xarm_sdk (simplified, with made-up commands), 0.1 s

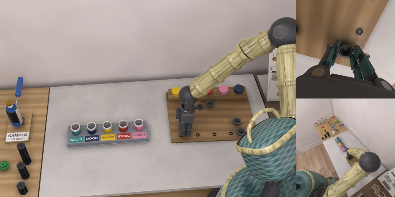R 621 -179 42, 0 0 -100, -86 52 0, 39. Base. Camera -207 633 1551, 54 -39 -75, -59 -81 0
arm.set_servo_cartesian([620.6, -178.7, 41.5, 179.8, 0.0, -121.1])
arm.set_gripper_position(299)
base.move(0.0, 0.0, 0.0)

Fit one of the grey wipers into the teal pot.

arm.set_servo_cartesian([620.7, -179.0, 47.2, 179.8, 0.1, -121.1])
arm.set_gripper_position(274)
base.move(0.1, 0.0, 0.0)
